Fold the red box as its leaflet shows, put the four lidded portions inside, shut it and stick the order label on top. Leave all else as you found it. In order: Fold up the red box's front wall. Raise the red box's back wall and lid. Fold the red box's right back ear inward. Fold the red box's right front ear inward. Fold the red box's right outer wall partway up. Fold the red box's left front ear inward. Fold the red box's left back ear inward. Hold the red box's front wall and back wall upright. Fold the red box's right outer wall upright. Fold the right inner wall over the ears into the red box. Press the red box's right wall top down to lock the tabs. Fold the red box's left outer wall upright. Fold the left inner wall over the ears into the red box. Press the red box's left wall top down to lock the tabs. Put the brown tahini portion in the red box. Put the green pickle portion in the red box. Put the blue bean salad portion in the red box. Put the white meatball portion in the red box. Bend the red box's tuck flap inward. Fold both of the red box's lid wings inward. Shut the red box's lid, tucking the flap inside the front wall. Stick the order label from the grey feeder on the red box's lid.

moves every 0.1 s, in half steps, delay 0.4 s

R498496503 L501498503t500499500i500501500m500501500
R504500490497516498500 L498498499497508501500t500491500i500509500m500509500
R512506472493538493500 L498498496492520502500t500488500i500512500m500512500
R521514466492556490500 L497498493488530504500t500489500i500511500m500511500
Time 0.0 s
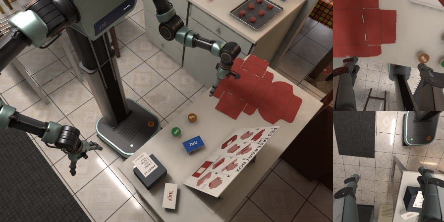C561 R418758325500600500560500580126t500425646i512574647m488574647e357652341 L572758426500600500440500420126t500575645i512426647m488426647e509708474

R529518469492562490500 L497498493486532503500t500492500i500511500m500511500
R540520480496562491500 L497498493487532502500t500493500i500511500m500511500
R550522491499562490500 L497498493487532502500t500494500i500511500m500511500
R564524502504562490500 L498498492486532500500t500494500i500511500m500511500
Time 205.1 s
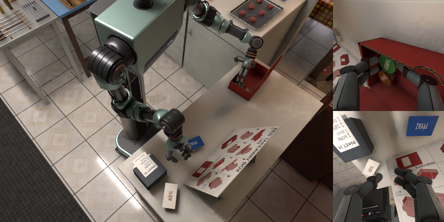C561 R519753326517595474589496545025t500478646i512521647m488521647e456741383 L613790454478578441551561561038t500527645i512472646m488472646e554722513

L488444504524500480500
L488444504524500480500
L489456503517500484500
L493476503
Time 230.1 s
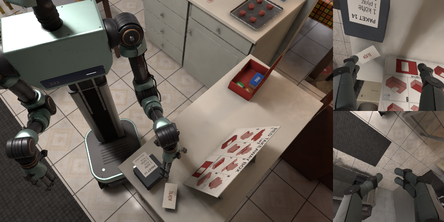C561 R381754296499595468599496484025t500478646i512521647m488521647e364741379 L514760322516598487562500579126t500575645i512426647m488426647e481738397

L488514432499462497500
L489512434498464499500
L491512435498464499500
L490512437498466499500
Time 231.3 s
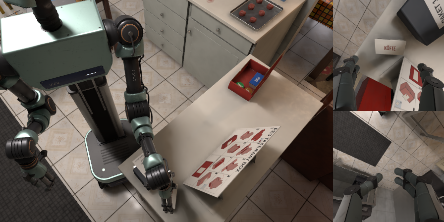C561 R381754296499595468599496484025t500478646i512521647m488521647e364741380 L509767293521598497512500599126t500575645i512426647m488426647e473726369

L497558505500498500500
L498534503
L498512503
hold
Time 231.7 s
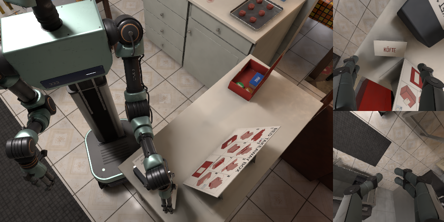C561 R381754296499595468599496484025t500478646i512521647m488521647e364741379 L509772293521598498512500599126t500575645i512426647m488426647e473727370

hold
hold
hold
L501516503
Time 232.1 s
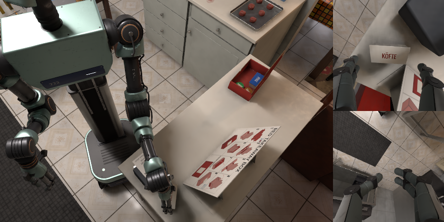C561 R381754296499595468599496484025t500478646i512521647m488521647e364741379 L509780294521598498511500599126t500575645i512426647m488426647e473728371

L500536504500502500500
L500544507
L500538504
L501538503
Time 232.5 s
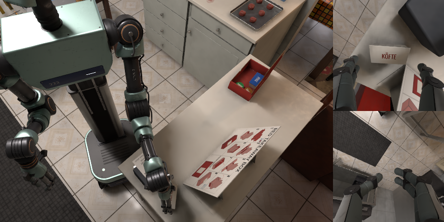C561 R381754296499595468599496484025t500478646i512521647m488521647e364741379 L509781294521598498511500599126t500575645i512426647m488426647e473728371

L499536502
L499524502
hold
L501498503
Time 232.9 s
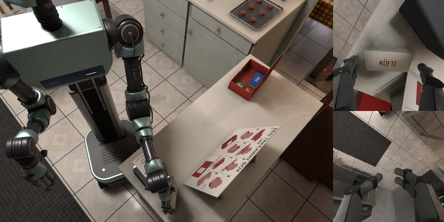C561 R381754296499595468599496484025t500478646i512521647m488521647e364741379 L509789295521598498512500599126t500575645i512426647m488426647e473728372

Lt500495500i500504500m500504500
Lt500487500i500512500m500512500
Lt500488500
Lt500490500i500510499m500510499
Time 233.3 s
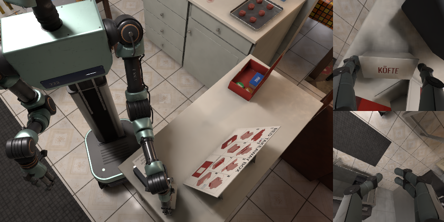C561 R381754296499595468599496484025t500478646i512521647m488521647e364741379 L509794294521598498512500599126t500575645i512426647m488426647e474728372

Lt500493500i500510499m500510499
Lt500495500i500504500m500499500
Lt500503501i500500501m500502501
Lt500496502i500504501m500506501
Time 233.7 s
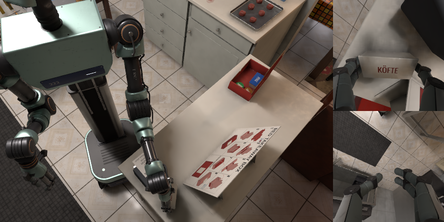C561 R381754296499595468599496484025t500478646i512521647m488521647e364741379 L509794295521598498512500599108t500563646i512438647m488438647e474728372

Lt500489503i500511502m500514502
Lt500485502i500511501
Lt500483502i500513501m500514501
Lt500483501
hold
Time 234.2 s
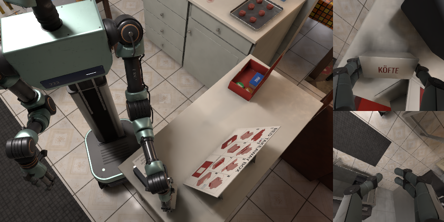C561 R381754296499595468599496484025t500478646i512521647m488521647e364741379 L509794295521598498512500599104t500562646i512442647m488441647e474728372

Lt500484501m500514501
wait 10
L499468502
L499438502
L499422502
L498424503500502500500
L498426503
L496426507500504500500
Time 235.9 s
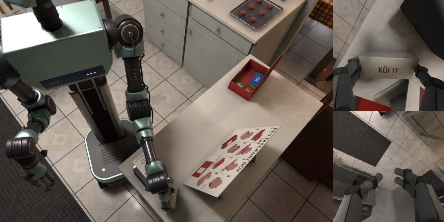C561 R381754296499595468599496484025t500478646i512521647m488521647e364741379 L509792295521598498512500599101t500561646i512443647m488442647e474728372

L489436521500516500500
L483452539500528500500
L478470550500536504500
L477484552499538506500
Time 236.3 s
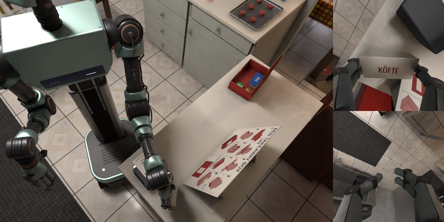C561 R381754296499595468599496484025t500478646i512521647m488521647e364741380 L509777295521598497513500599101t500561646i512443647m488442647e472728372

L478492550497538508500
L478492550499540506500
L478492550498540503500
L476494551499538502500
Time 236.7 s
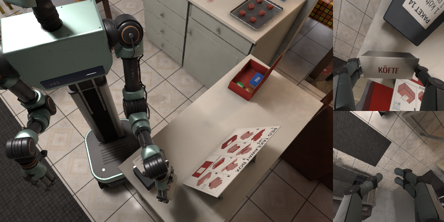C561 R381754296499595468599496484025t500478646i512521647m488521647e364741379 L506767301519598493530501595101t500561646i512443647m488442647e469732377

L474494552499538502500
L476494551497538501500
L477492549498538499500
L478494547498536499500
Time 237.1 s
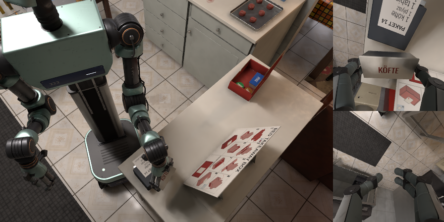C561 R381754296499595468599496484025t500478646i512521647m488521647e364741379 L501765311512598487556505583101t500561646i512443647m488442647e467736388

L485494531498524499500
L494496513500508500500
hold
hold
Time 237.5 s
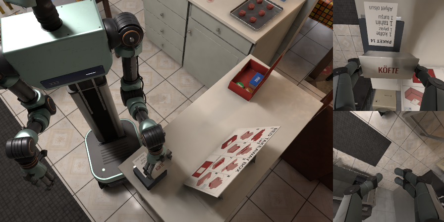C561 R381754297499595468599496484025t500478646i512521647m488521647e364741379 L496764321508598483576506565101t500561646i512443647m488442647e463740398

L500498500
B502505507
B505513519
B508523533
